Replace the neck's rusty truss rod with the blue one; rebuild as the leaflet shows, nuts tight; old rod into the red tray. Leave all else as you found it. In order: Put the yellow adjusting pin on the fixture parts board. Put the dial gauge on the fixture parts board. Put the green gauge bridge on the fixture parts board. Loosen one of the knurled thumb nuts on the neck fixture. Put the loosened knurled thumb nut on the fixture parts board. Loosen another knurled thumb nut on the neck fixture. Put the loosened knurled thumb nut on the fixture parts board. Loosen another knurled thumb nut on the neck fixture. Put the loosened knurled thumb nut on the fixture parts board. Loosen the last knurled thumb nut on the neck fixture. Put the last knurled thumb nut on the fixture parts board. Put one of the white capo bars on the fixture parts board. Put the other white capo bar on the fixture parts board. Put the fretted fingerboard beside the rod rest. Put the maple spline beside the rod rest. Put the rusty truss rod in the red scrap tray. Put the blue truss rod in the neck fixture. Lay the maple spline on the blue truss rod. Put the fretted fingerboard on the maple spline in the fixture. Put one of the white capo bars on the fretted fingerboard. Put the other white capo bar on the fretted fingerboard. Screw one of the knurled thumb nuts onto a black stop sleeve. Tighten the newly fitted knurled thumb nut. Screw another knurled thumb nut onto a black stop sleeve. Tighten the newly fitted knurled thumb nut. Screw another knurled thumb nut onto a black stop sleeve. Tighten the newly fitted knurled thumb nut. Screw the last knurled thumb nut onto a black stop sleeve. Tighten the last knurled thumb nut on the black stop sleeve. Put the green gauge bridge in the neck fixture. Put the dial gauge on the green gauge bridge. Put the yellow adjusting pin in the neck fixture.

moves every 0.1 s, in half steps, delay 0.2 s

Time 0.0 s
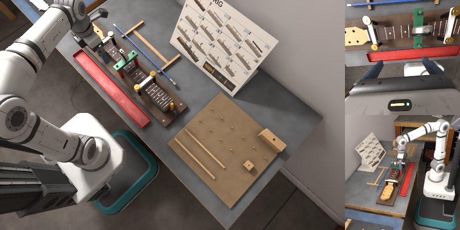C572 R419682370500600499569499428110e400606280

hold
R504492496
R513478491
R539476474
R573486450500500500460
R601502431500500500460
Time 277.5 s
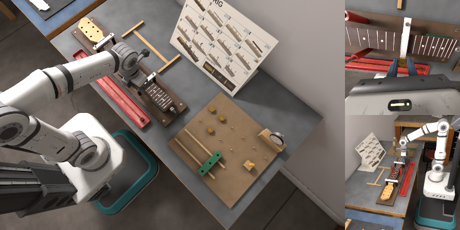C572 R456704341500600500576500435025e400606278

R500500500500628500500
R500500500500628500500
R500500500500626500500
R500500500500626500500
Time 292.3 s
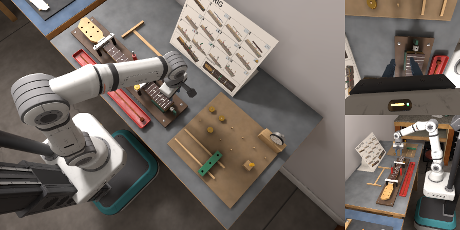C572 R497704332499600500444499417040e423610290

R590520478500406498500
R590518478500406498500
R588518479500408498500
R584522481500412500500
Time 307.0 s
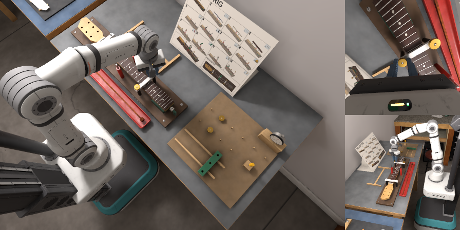C572 R473704357500600499401500484024e415609294

R498500500500576500500
R498500500500532500500
hold
hold
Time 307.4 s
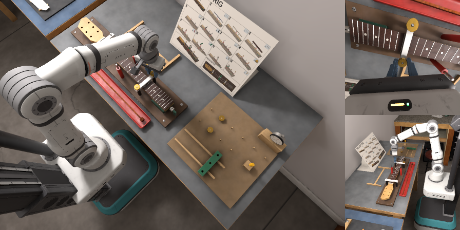C572 R472704357500600499412500548024e415609294

R498500500500500500510
R498500500500494500508
R500498500500452500500
R502498500500406500500
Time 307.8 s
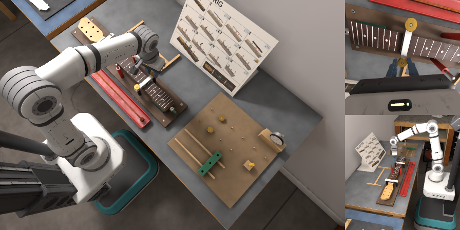C572 R472704357500600499413500550031e415609294

R500500500500380500500
R500500500500374500500
R500500500500372500500
R500498500500372500500
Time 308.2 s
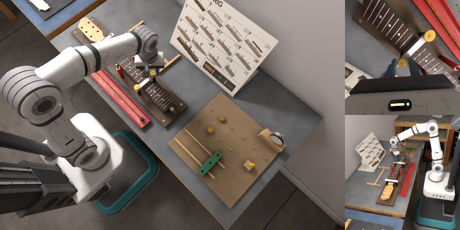C572 R472704357500600499401500487032e415609294

R500500500500374500500
R500500500500374500500
R500500500500374500500
R500500500500374500500
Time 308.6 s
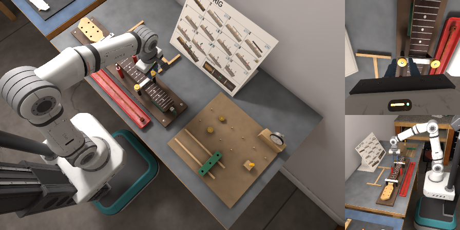C572 R472704357500600500449500414032e415609294

R500500500500374500500
R500500500498374500500
R500498500498374500500
R500498500500372500500
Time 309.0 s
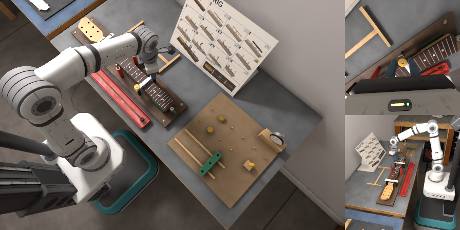C572 R472704357500600500535500406032e415609294

R500500500500372500500
R500500500500374500500
R500500500500374500500
R500500500500374500500
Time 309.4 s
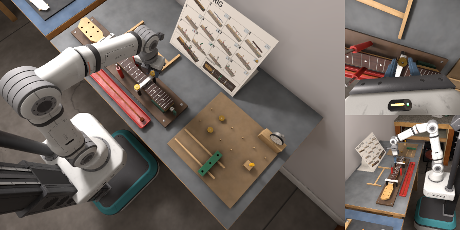C572 R472704357500600500595500470032e415609294

R500500500500374500500
R500500500500374500500
R500500500500374500500
R500500500500374498500
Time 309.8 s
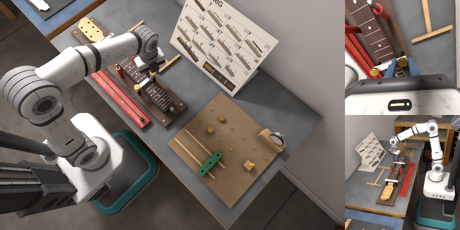C572 R472704357499600499583501555032e415609294

R500500500500372498500
R500500498500380500468
R500498498500422500500
R500498500500474500500
